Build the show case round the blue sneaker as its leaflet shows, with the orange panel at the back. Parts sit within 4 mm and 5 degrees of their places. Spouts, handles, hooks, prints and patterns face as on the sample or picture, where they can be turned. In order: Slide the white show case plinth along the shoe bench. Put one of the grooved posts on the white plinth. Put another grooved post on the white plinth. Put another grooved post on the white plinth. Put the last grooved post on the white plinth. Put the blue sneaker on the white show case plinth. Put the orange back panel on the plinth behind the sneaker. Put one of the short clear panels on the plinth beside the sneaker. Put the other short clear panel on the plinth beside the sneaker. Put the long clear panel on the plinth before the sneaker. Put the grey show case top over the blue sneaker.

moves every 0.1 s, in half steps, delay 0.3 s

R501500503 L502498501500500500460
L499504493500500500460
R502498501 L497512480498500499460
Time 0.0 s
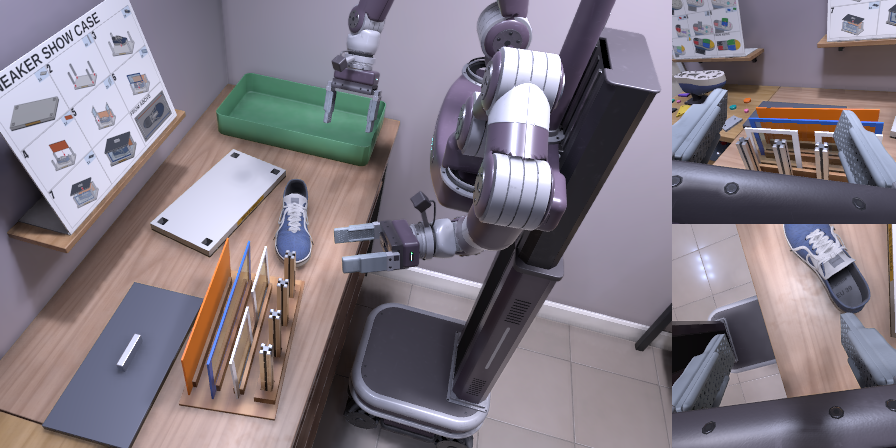C546 R522684507490590458408508538094e559569529 L514675405401507487490533594094e566612377

R502498501 L491528457495500493472
L487546435489498486500
L487554430483498480500
L489556438480498474500
L494554450479496471500
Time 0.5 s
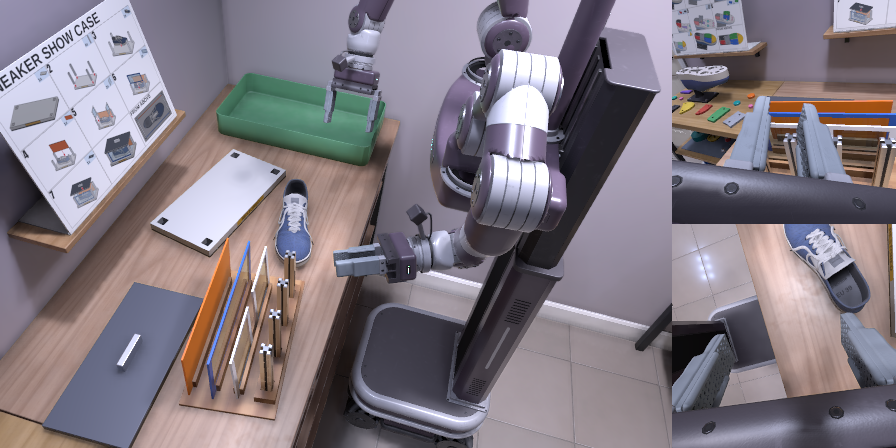C546 R522684508490590458408508538094e559569529 L512680398401511487492536593026e565612376

L498548461477496470500
L499544468475494469500
L499540472475494469500
L501536476476494472500
L503532477476494472500
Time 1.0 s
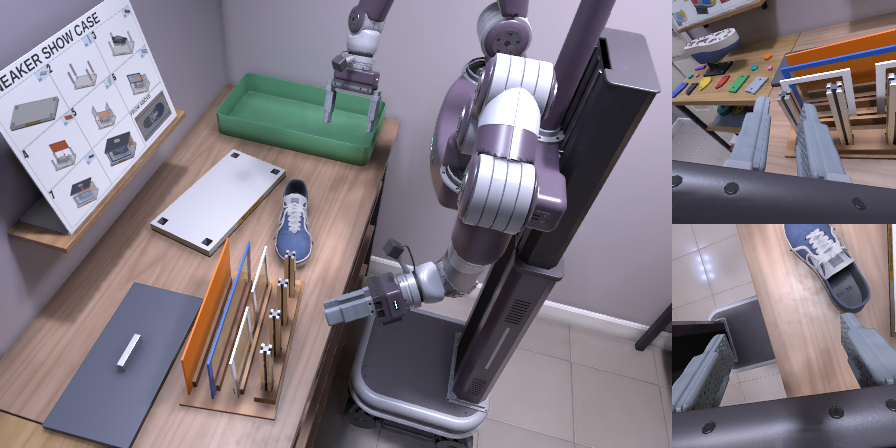C546 R522684508490590458408508538094e559569529 L509695383407530481501554584026e560612375

L504532479477492470500
L503528481479492471500
L505524482478490473500
L507520481478490473500
L507518481479488471500
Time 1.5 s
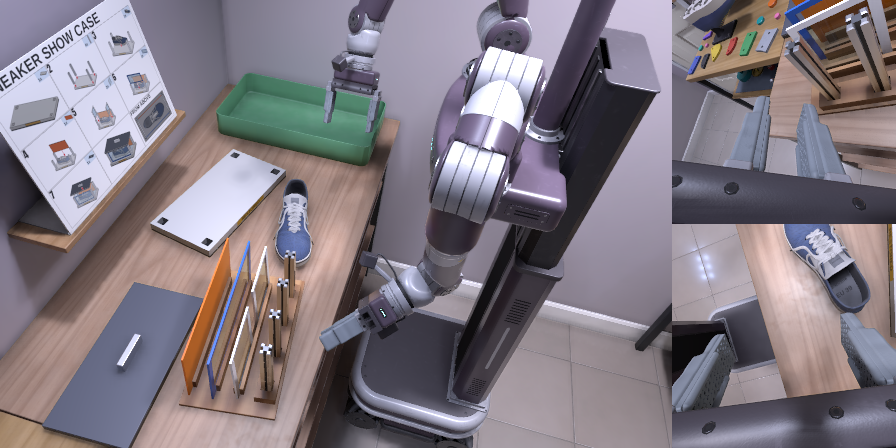C546 R522684507490590458408508538094e559569529 L509706376419548467513570570026e551611379

L507514479479486471500
L505508482480484474500
L502504483480482474500
L496498487482478473500
L490492493486474475500
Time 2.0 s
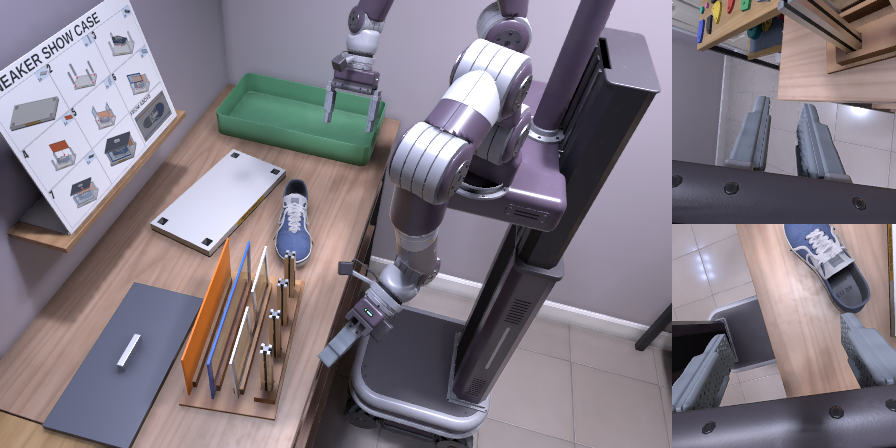C546 R522684507490590458408508538094e559569529 L511711370437559449526578557026e539610386

L474484502491472478500
L454478515498470481500
L433474530506468488500
L417474547514472494500
L413478559521478499500
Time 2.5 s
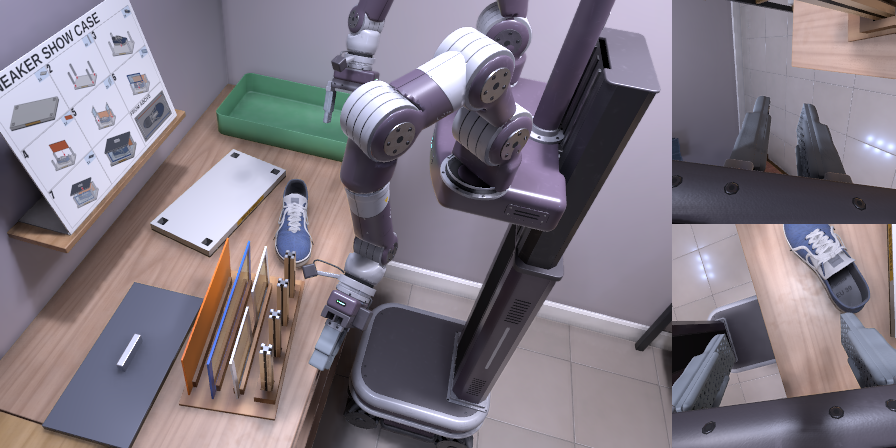C546 R522684508490590458408508538094e559569529 L506710367464563431533578554026e523606402

L414482566523482503500
L416486571526486507500
L420490576527488509500
L422494581528492512500
L426498586528494512500
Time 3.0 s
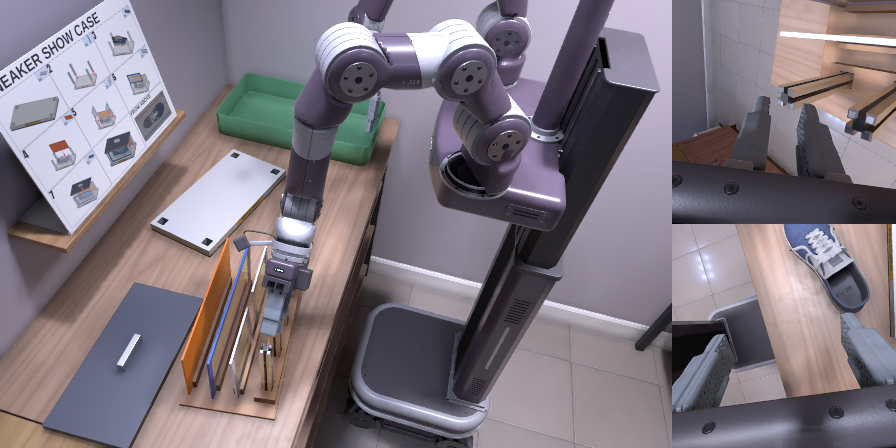C546 R521684508490590458408508538094e559569529 L484705382481574436522567571026e513595421

L434502589528496512500
L438506594528498515500
L443510597528498515500
L450514598528498515500
L452518601528500515500
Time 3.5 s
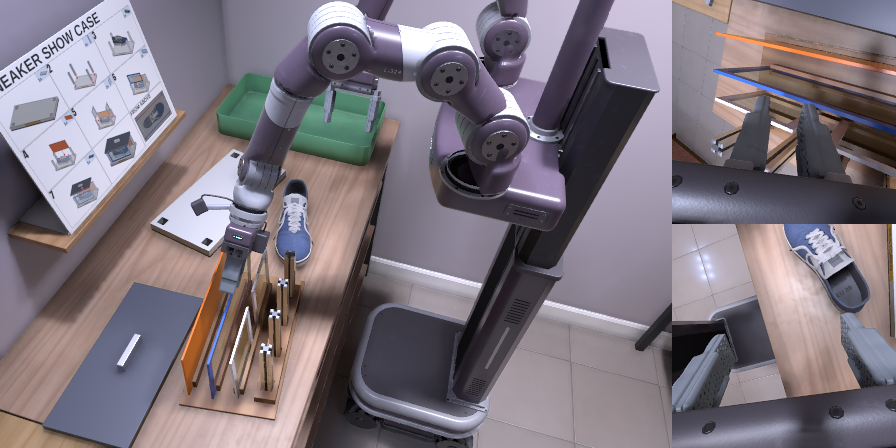C546 R522684508490590458408508538094e559569529 L463705405477586455511548587026e509592432

L454520602528502516500
L457526601528502516500
L461530601528502516500
L465538599526502516500
L467546594524502515500
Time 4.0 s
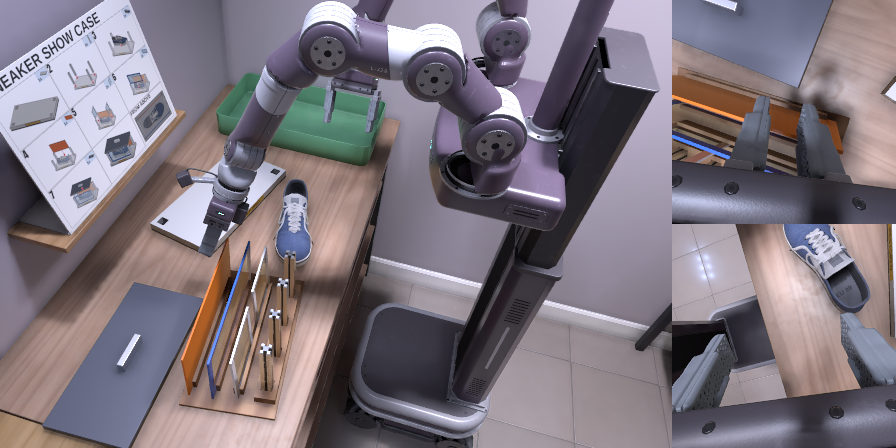C546 R522684508490590458408508538094e559569529 L449710433465591478505526596026e506596441

L473560583522502514500
L479570566519502512500
L489564544512502508500
L495552522506502505500
L500530504
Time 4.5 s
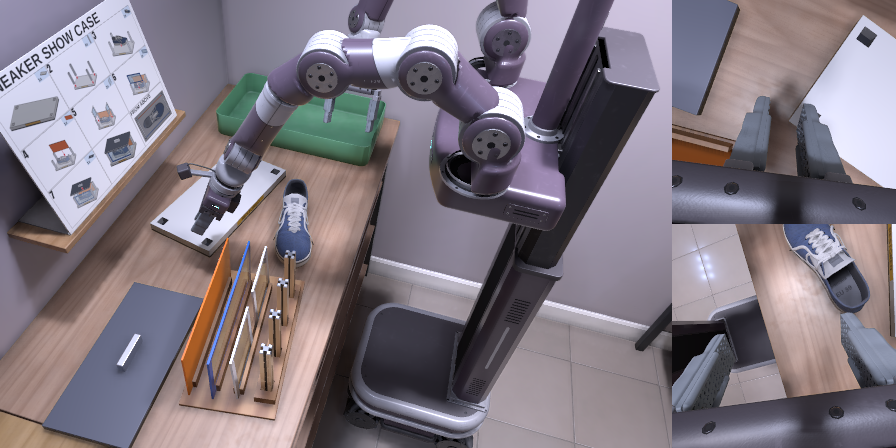C546 R522684508490590458408508538094e559569529 L440723459453588498505505600026e506612450

L504514497502500501500
hold
hold
hold
hold
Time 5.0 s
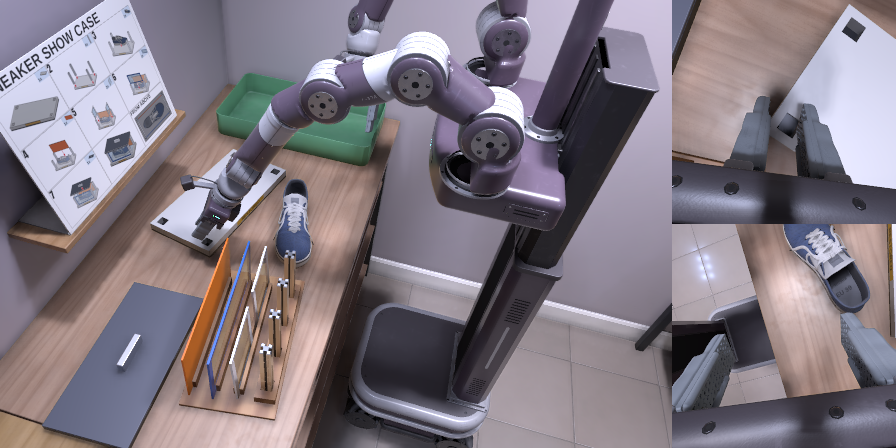C546 R522684508490590458408508538094e559569529 L438732464451587503506500600026e507626452

hold
L504496497
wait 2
L503500499500500500506
L505512498
L505526498
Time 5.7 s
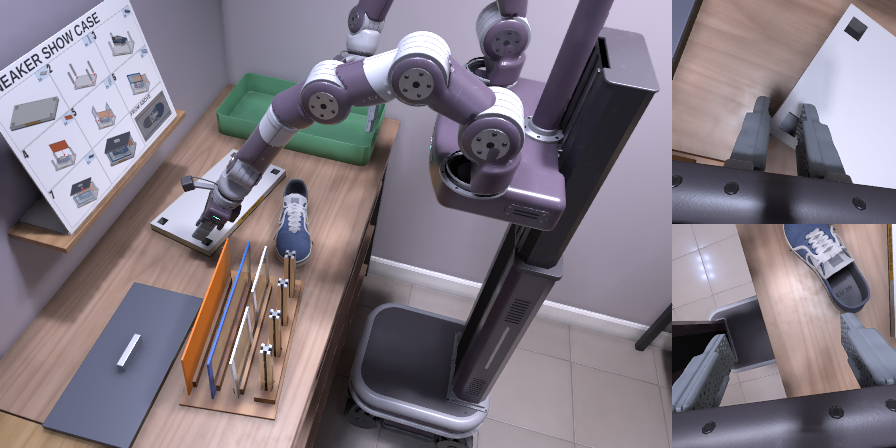C546 R522684508490590458408508538094e559569529 L438732463451587503506500600026e508626452

L504536497
L505542496
L505534498
L504524500
L512514499
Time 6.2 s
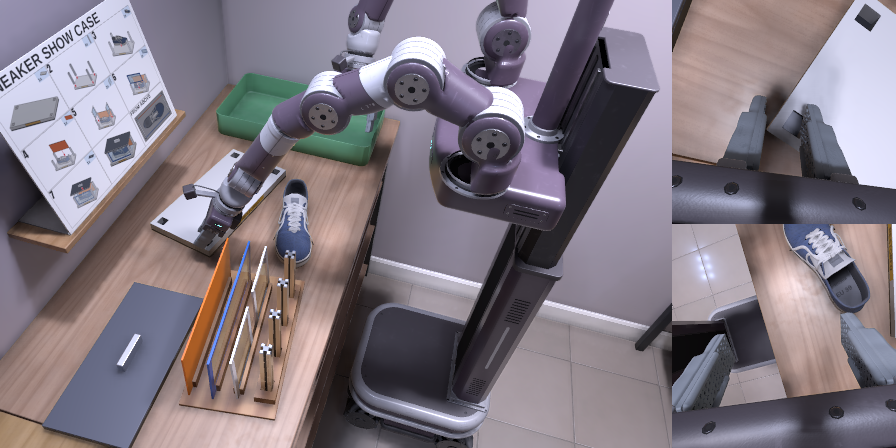C546 R522684508490590458408508538094e559569529 L439739463451587503506500600032e508631451

L523510499
L535506498
L548506498
L558506496
L568508495
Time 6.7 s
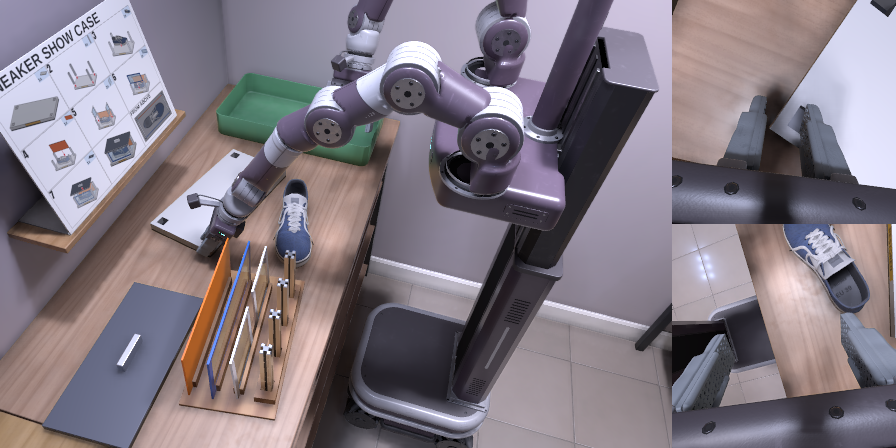C546 R521684508490590458408508538094e559569529 L440744462449586503505500600032e510638451

L570510496
L563510496
L560512497
L555514497
L543514495
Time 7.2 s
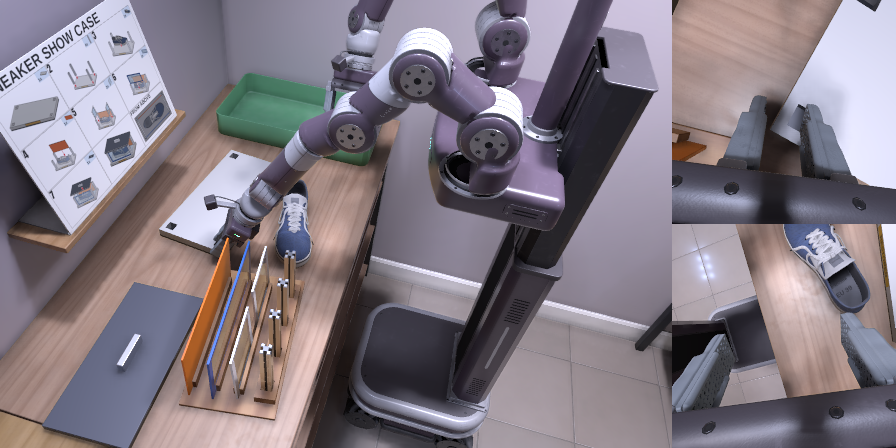C546 R522684508490590458408508538094e559569529 L449743461447585502504500600032e521639449

hold
hold
hold
hold
hold
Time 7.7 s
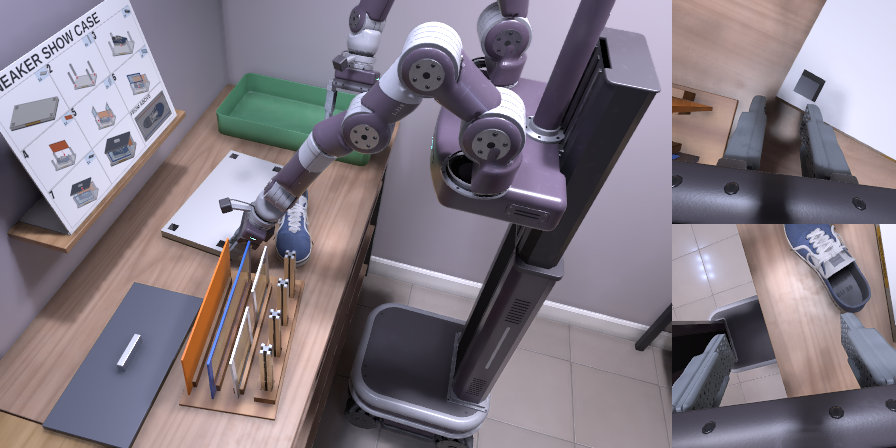C546 R522684508490590458408508538094e559569529 L457745461450587503506500600032e526639448

hold
L502498501
hold
hold
hold
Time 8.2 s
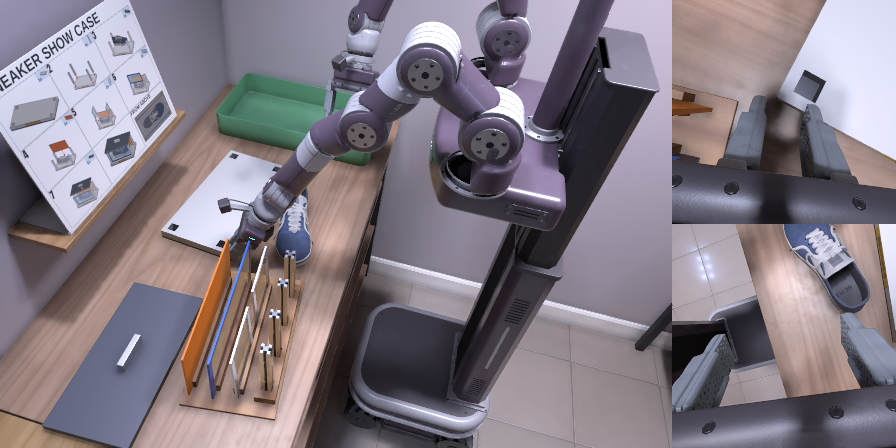C546 R522684508490590458408508538094e559569529 L457745461451587503506500600032e525638448

L502488501
L500478500500500500494
L487476500
L473482500
L465492502
L463500501
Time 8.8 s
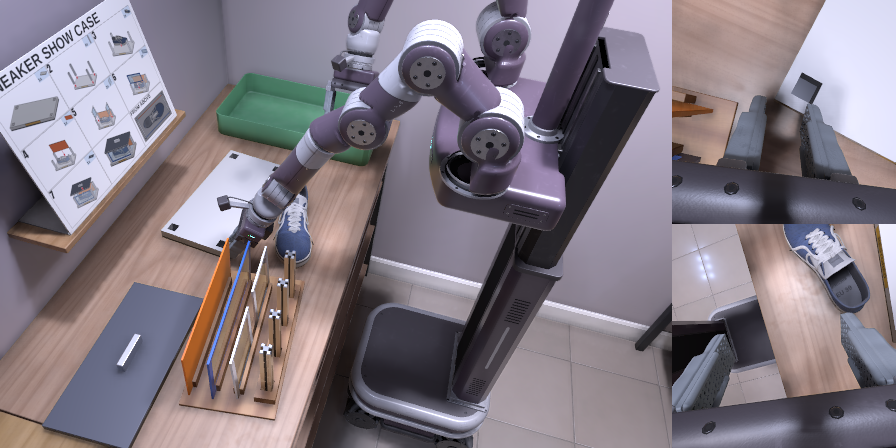C546 R522684508490590458408508538094e559569529 L456743461451587503506500600030e525636449

L478510500
L493514501
L502514501
L504510502
L504506500
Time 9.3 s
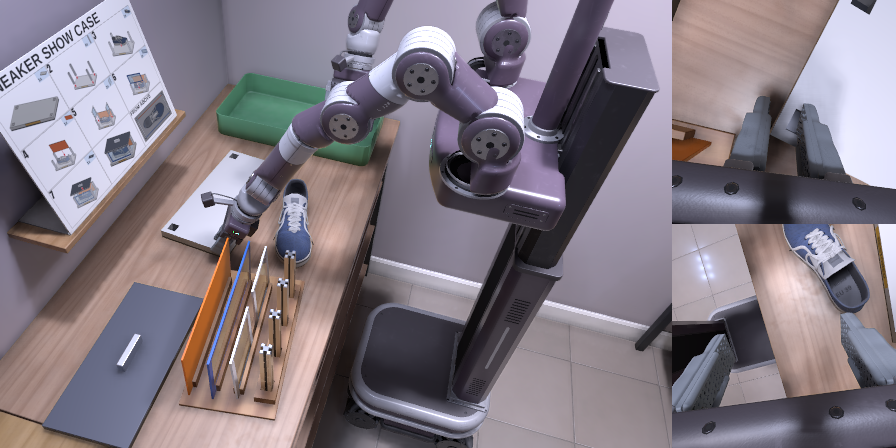C546 R521684508490590458408508538094e559569529 L448742461451587503506500600026e516635450

hold
L500498500
hold
hold
L510500498
